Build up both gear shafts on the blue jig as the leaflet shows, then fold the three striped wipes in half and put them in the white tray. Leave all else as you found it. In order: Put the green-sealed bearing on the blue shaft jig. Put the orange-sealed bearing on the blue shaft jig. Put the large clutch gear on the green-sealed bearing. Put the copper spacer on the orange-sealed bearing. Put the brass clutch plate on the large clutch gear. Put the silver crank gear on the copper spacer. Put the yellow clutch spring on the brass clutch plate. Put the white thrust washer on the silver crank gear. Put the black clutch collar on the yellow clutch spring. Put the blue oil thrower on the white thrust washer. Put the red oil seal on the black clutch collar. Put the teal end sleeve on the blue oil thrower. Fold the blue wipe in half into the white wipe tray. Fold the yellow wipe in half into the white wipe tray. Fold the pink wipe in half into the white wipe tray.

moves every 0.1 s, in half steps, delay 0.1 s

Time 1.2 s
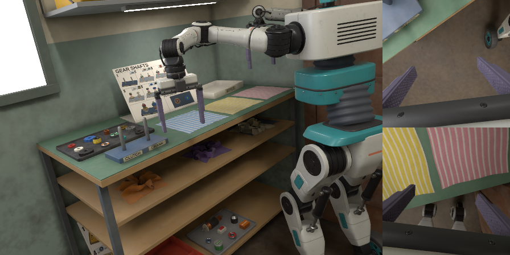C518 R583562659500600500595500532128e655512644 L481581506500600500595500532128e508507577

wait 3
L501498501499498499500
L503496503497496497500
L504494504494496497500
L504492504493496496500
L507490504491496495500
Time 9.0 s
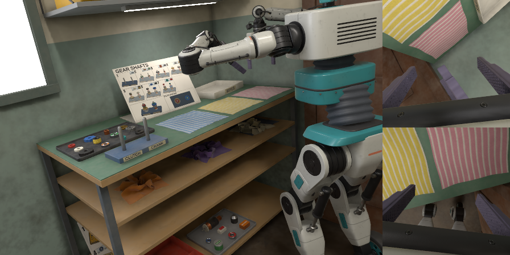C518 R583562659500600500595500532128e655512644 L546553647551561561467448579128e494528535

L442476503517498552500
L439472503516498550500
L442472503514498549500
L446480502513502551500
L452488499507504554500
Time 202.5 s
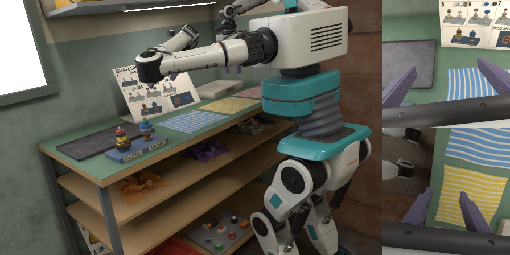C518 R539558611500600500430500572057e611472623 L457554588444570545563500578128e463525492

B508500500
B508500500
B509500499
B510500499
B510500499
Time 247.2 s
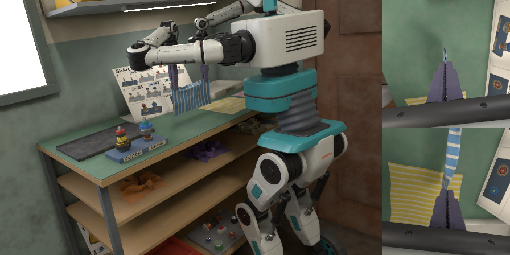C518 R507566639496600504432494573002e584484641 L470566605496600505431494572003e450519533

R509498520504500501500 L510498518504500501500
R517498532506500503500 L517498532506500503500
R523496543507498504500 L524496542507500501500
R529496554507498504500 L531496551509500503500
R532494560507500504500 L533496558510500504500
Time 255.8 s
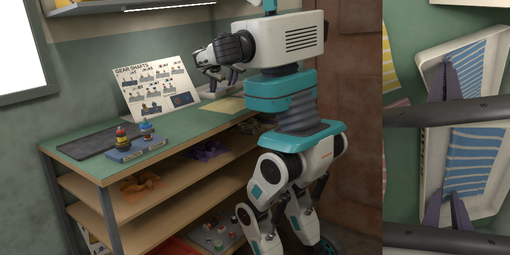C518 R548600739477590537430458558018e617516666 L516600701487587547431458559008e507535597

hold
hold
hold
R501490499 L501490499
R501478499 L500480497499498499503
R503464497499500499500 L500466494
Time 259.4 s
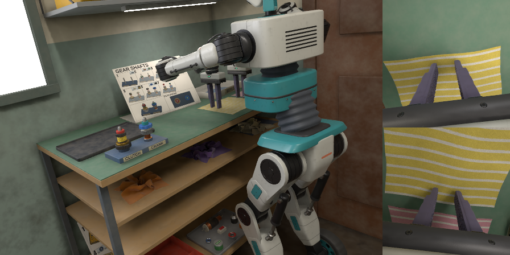C518 R553601663499600501433499575035e622501664 L516601629500600500433500574036e469539572

R507502493499500499500 L505502494
R510504490 L507502490
R511504488 L508504488
R510508490 L507506490499502499500
R505510494 L505510494
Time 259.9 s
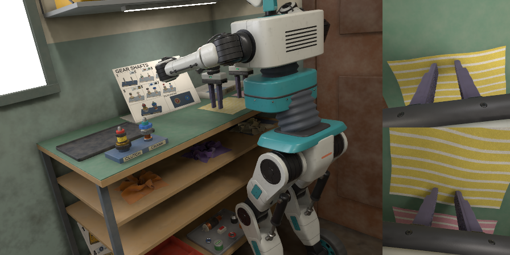C518 R556602661500600500433500575035e623501664 L518602627500600500433500574036e468539571

R503510497 L503510497
R501508499 L501506499
hold
L500502500
hold
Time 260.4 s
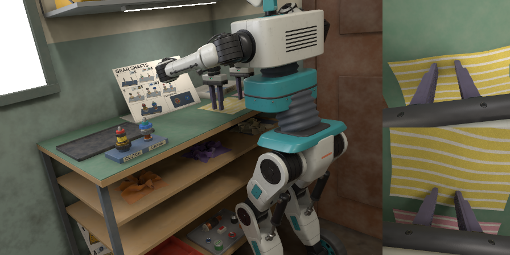C518 R556604660500600500433500575035e623502664 L518603627500600500433500575036e468540571

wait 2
R500502500 L500502500
R500506500 L500504500
R500508500 L500506500
R500508500500500500492 L500506500500500500492
hold
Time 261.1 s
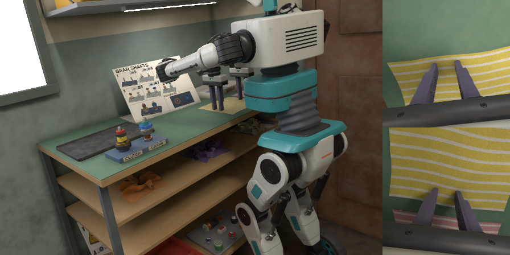C518 R556604660500600500433500575035e623502664 L518604627500600500433500575035e468540571

L500506500500500500492
R500506500
hold
hold
R501506501500500500490 L500506500500500500490
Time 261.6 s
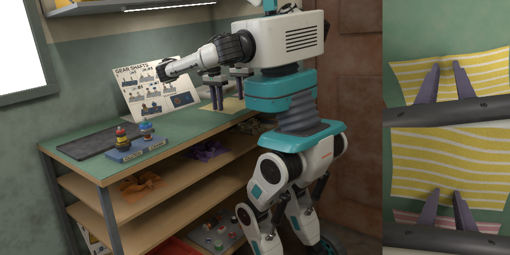C518 R556604660500600500433500575028e623502664 L518604627500600500433500575028e468540571

R501506501500500500490 L500506500500500500490
R501506501500500500492 L500504500500500500492
hold
L500506500
hold
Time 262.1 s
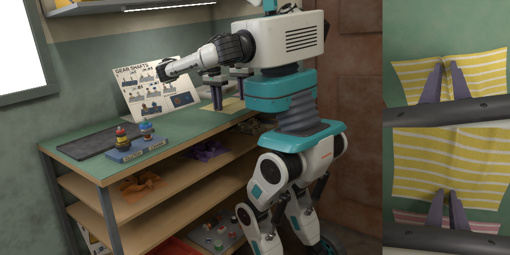C518 R556604660500600500433500574012e623502664 L519604627500600500433500575019e468540571

hold
hold
R501508501499500499494 L499504499500500500494
R501508501499500499494 L499506499500500500494
R501508501500500500494 L499506501
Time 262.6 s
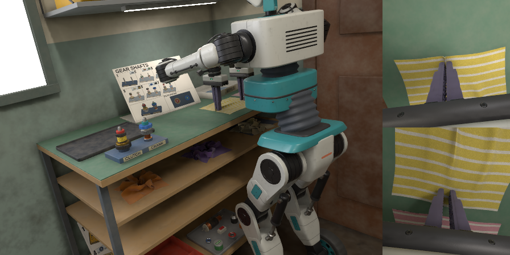C518 R556604660500600500433500574012e623502664 L519604627500600501433499575003e468540571

R501506501
hold
hold
R501508501
hold
hold
R503506500
hold
hold
hold
R501508501
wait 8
R501506501
hold
R501508501499500499490
hold
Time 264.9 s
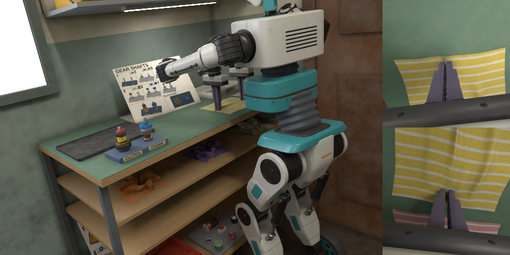C518 R556604660500600500433500574006e622502664 L519604627500600500433500575003e468540571

R503508500500500500500
hold
R504508501
hold
R504506501
hold
hold
R504508501
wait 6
R504506501
hold
hold
R504508501
hold
hold
hold
hold
hold
R504506501
hold
hold
R504508501
hold
hold
R504500501 L497498500
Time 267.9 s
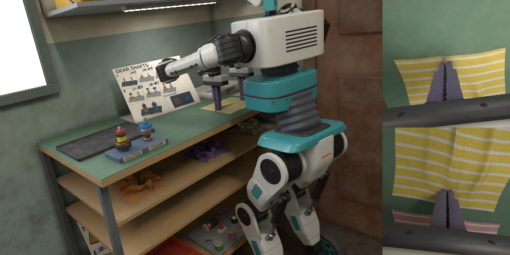C518 R556604660500600500433500574002e623502664 L519604627500600500433500575003e468540571

R503492503 L497490503
R499478504 L496476504
R497466506 L494464503499498499500
R495454506 L493454504
R492446509 L492446509
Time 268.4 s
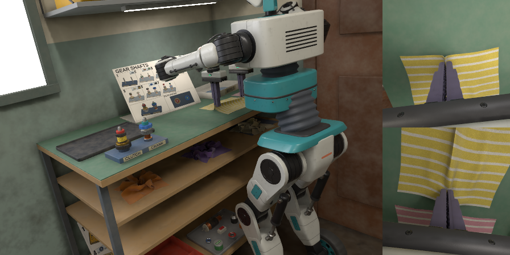C518 R555597661500600500433500574002e624499663 L518596628501600500433501574003e468537571

R492444512 L492444512
R489442517 L492442514
R488442522504498498500 L488442519503498503500
R485444525508498500500 L487444523509498503500
R484446529511498502500 L485446525510498504500e496454499
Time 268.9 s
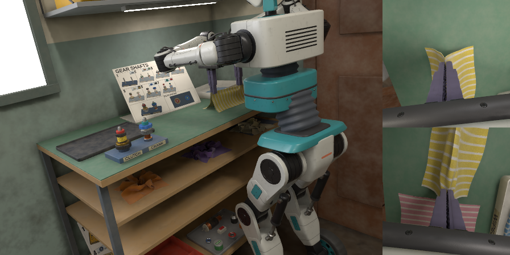C518 R552581666500600503433498574002e624493661 L515580632500600503432498573003e468528574

R483448533511498502500e500482494 L484448529510498504500e497446500
R483452539510498501500e491480489 L484452534509498503500
R483458542510498501500 L484456537509498503500
R482460549511498505500 L484458543513498504500
R483466553514498508500 L486464550514498505500
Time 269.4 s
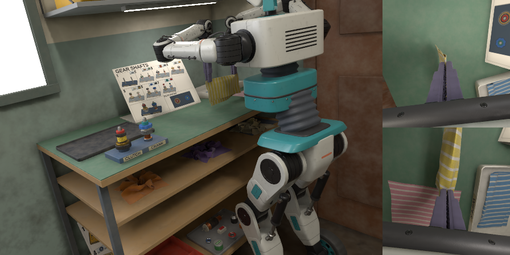C518 R547567677497599512431489572002e622488659 L510567642497599513431488571003e469518575

R485474560516496509500 L487474554517498508500
R485482566516496512500 L488482560522498509500
R488488565516498512500 L489490561522500509500
R488492565516498512500 L491494563519500509500
R488496568516498512500 L491496563519498509500
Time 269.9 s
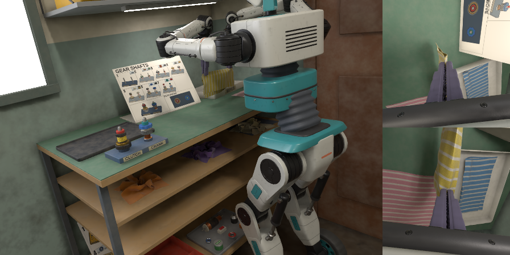C518 R543562694486596526431472567002e625489659 L507562659489595530432471567003e473515578

R489496567516498512500 L491496563520498508500
R489496567514498511500 L491496563519500507500
R488498565514498511500 L489498561517500508500
R488500565514498511500e502510504 L488500563516500509500
R488500565513500512500e500508503 L488502563516500509500
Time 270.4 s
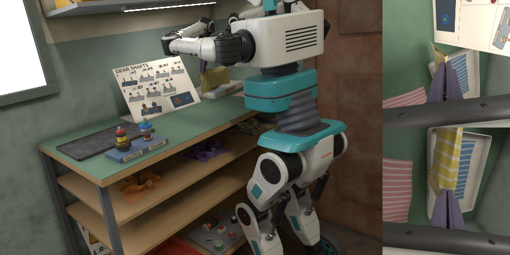C518 R539562712475589537434456561002e626493661 L505561676482588545434456561003e478515583

R486498567513500512500e500516506 L489502561516500509500
R486500567513498512500e497522509 L488502563514502511500
R488502565513498512500 L488504563514502511500
R486502564513500512500 L488506560514500511500
R485502566512500511500 L486504561516500509500
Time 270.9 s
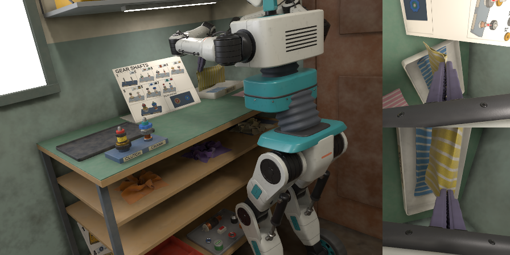C518 R535562730464581546439442555002e625498663 L502561693475579556439442555003e486517588

R485502566513500510500 L486504561514500508500
R486502564513500510500 L486504561513502510500
R486502564513500512500 L486504561514502511500
R485502566513498512500 L486504561514500511500
R484504564513498512500 L486506558514500511500
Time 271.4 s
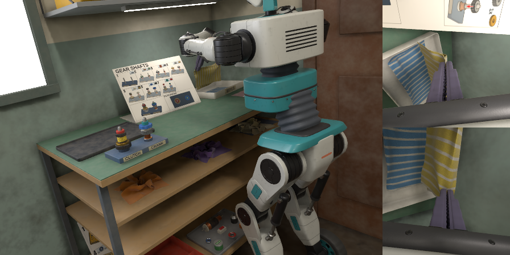C518 R531563748456572554445431547002e619507665 L498562710469569566445431547003e497519594

R482514554512500511500 L483516553513500510500
R480522544510502510500 L480524542510500510500
R480524530509502508500 L480528528509500508500
R482524519507500507500 L481526518507500507500
R489518512506500505500 L486520509
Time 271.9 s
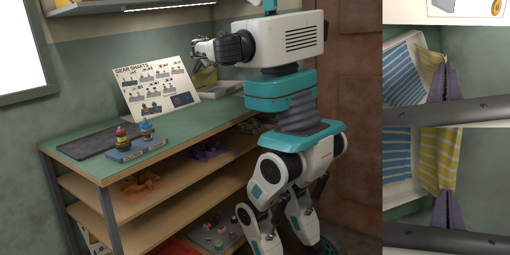C518 R526568759450563560451423541002e612516665 L493567721464560572451423540003e507525598

R493512507 L490514505503500503500
L494508503
hold
hold
hold
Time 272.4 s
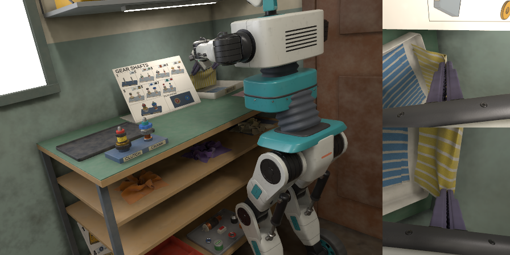C518 R525570759450562560452422540002e611518665 L492569721464559573452422539003e508526598

hold
hold
hold
hold
hold
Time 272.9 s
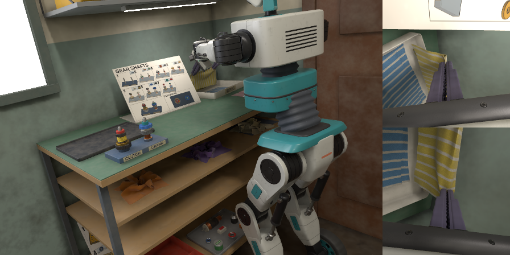C518 R525570759450562560452422540002e611518665 L492569721464559573452422539003e508526598

hold
hold
hold
hold
hold
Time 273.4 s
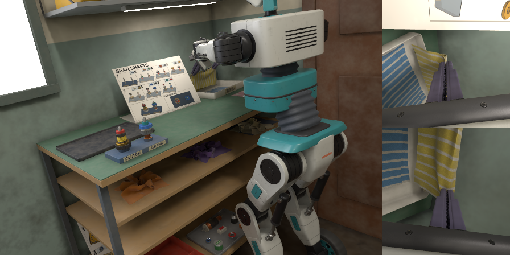C518 R525570759450562560452422540002e611518665 L492569721464559573452422539003e508526598

hold
R503504500 L504504496
R506510497499500499500 L510510495497500500500
R510514493 L514518494496500499500
R514518491497500497500 L518520490497500497500
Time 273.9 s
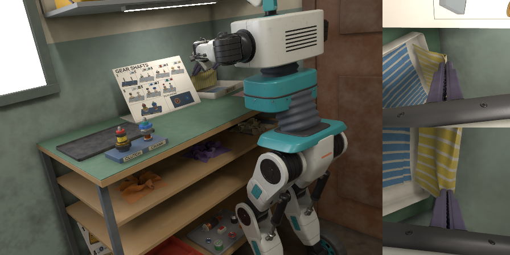C518 R526572758450563560451423541002e612518665 L494571721464560572452422541003e508527598

R515518490497500497500 L519522488496500496500
R514520485496500496500 L518522490496500496500
R517520485496500493500 L519520488494498495500
R518520487493500490500 L518520484491498492500
R518520484493500490500 L521520484491500492500
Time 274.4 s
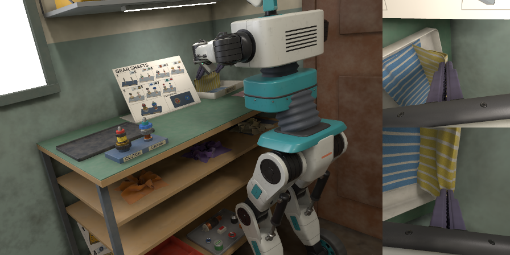C518 R531577755454568557447427544002e616517666 L499577717467565568448427544003e507528597

R518522484494500492500 L519522482491498492500
R518520484493500493500 L518522484493498493500
R518520484491500492500 L519520485493500493500
R518520484494500492500 L518520484493500493500
R518522484494500492500 L518522484493498493500
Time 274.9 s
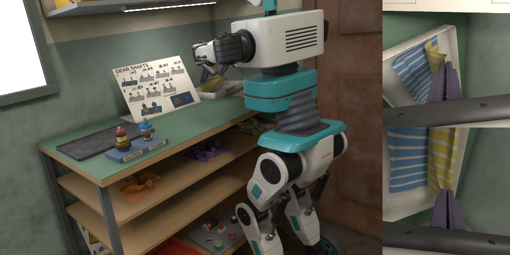C518 R536583750459575552442435548002e618516666 L505583713471572563442434549003e506529597

R519520485494500492500 L521522484491498492500
R521522484491500492500 L521520484491500492500
R519522485491500492500 L518520484491500492500
R518522484493500490500 L518522484491498492500
R519522485493500490500e496492499 L519522485491498492500
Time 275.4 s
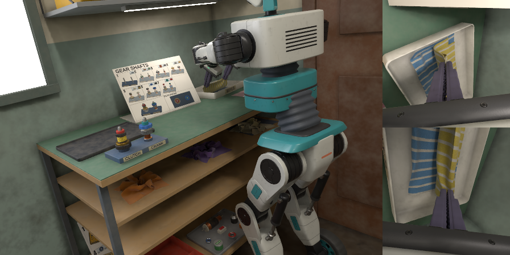C518 R542589746466582546437444553002e620517666 L511590708477580556436444553003e507531597

R519520485493500490500e496492499 L518522484491500492500
R518520484493500490500 L518522484491500492500
R519524482493500490500 L518520484491500492500
R518522484493500490500 L519520485493500493500
R515520487494500492500 L515520487493498493500
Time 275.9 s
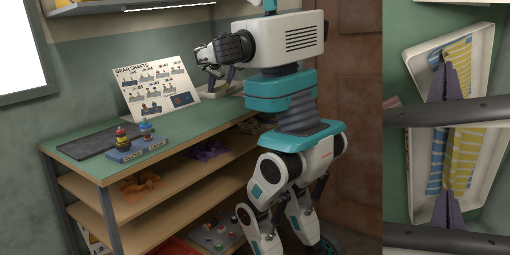C518 R546595742473587541432452556002e619516666 L515595704482585550433452557003e509533597

R512516490494500495500 L514516488496498493500
R511514491494500495500 L511512491496500496500
R508508494 L505508494497500497500
R504504496 L504506496497500497500
R501500499499500499500
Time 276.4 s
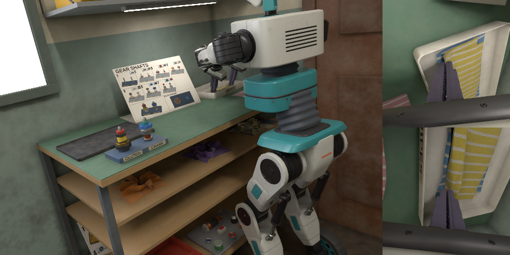C518 R549598740476589538431457558002e619517666 L518598702486587547431457558003e509534597

R500500500
hold
hold
R503500497 L503498497
R505500494500500500516 L505498494500500500515
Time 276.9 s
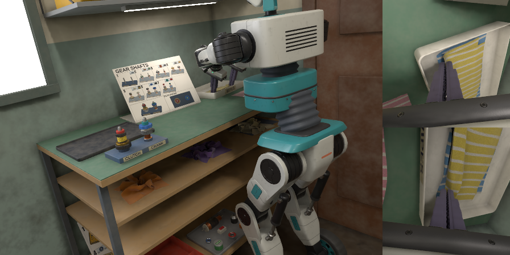C518 R549598739476590537431458558002e619517666 L518598702486587547431458558003e509534597

R507498496 L504498496
L504498498
R501498499
L501498499
R500498500
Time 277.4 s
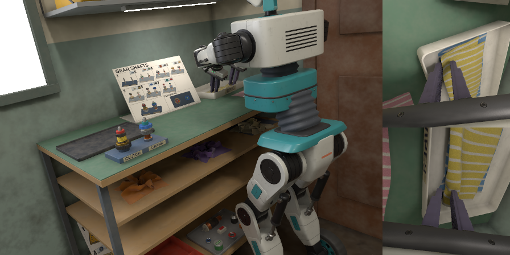C518 R550597739476590537431458558018e621516666 L519598701486587547431458558018e508534597

hold
R500500500
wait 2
R500492500 L500492500
R501482499500500497500 L503480500499500499503
R501468499 L503466500497498497500
R500458497497500497506 L507460498496500496505
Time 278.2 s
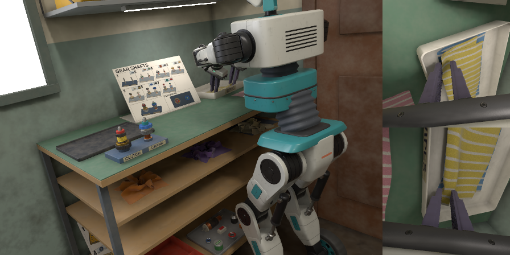C518 R550595738478590537430459558018e621514666 L519594701486588546430459558018e508531597

R501460499497500497500 L527464489496502493500
R501468499498500496510 L547472479495506487503
R501474501 L559482476495508485500
R499480501499500499504 L564490473495508482503
R500484503 L566494471494508483500
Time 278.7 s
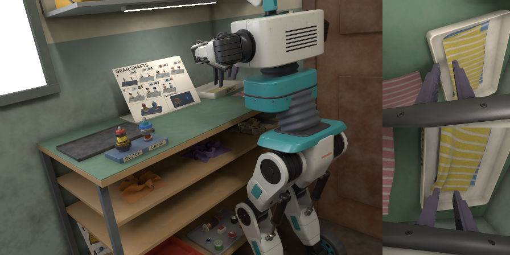C518 R551585738480591536429461559032e620510666 L530587696498590543429468563029e505529597

R500484503 L566494471494508483500
R500484500 L567496470495508482500
R500488500499500499504 L563502468495508482504
R499492501 L563508468492508485500
R499496501 L563512468493506487500
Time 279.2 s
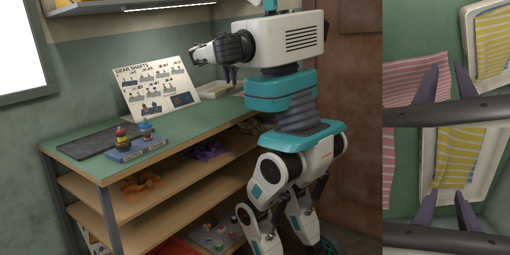C518 R550581739480592535429462559036e619509665 L548586688516591538430483569033e503532596

R501498501 L563516466493504487500
L558520467493504487503
L556524467492506485500e507530498
R500500500 L554528469492506485500e507534496
L540536475e507532496
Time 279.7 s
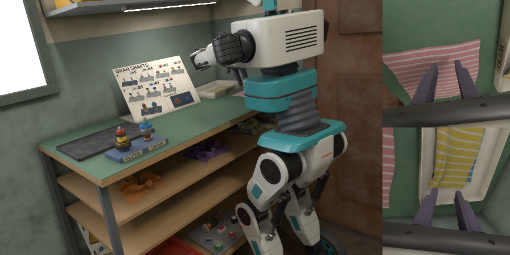C518 R551581739480592535429462559036e619509665 L565592679529591530432497574036e505539595

L528540482
L512534490
L504522496
L501512499
L500504500
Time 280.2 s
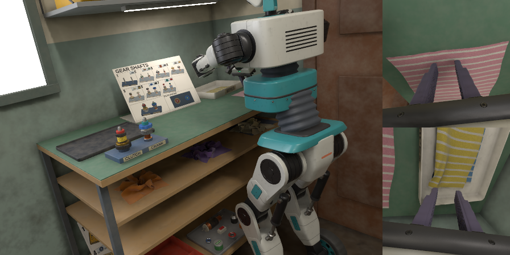C518 R550581739480592535429462559036e619509665 L570600675531590529433499574036e506544594

hold
hold
L496504499499502499500
L494510497
L496512499
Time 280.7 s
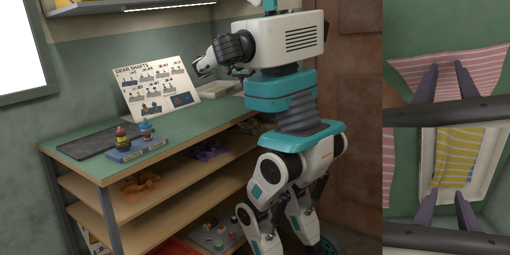C518 R550581739480592535429462559036e619509665 L569601675532590528433500575036e506544594

L499508499
L500504500
L500504500
hold
hold
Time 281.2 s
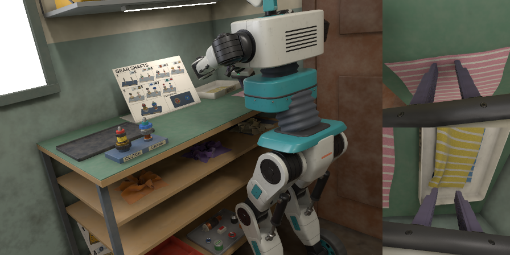C518 R550581739480592535429462559036e619509665 L569602675532590528433500575036e505545594

hold
hold
L500502500
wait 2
L499502499499500501500
L496504496497500503500
L490504490497500503500
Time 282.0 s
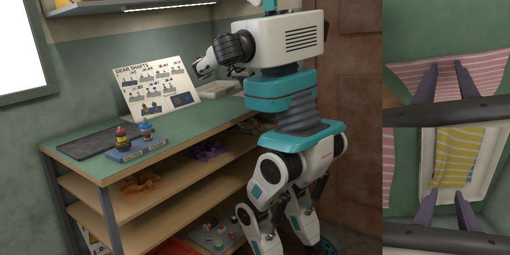C518 R551581739480592535429462559036e619509665 L569603675531591528433500575036e506545594

L484504485496500504500
L475504480495500506500
L471504475495500506500
L468504470493500507500
L466504468493500507500
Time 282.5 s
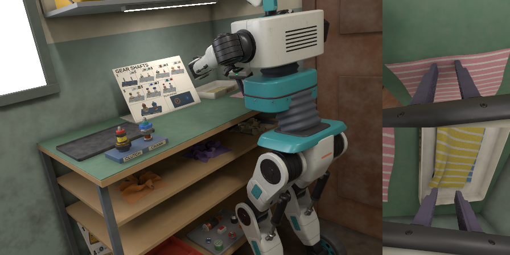C518 R550581739480592535429462559036e619509665 L563603669527593524433500575036e500544592

L466504468493500507500
L465502467492500509500
L465502467492500509500
L465500470493500507500
L467500471493500507500
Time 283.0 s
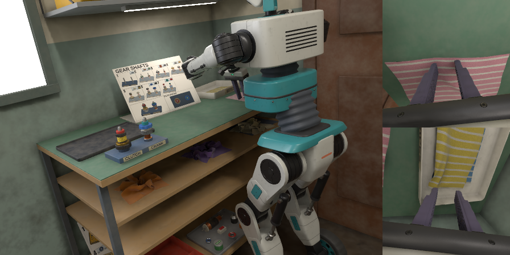C518 R550581739480592535429462559036e619509665 L554603660520596519433500574036e493543589

L468500470493500507500
L468500470493500507500
L468502470492500506500
L468504470492500506500
L468504470493500507500
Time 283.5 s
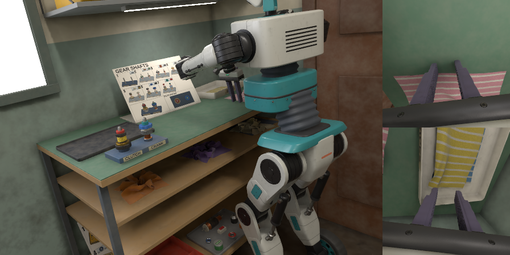C518 R550581739480592535429462559036e619509665 L545604652514598512433500574036e487542586

L468504470493500507500
L468504470493500507500
L468502470493500507500
L468498470493500507500
L469496471493500507500
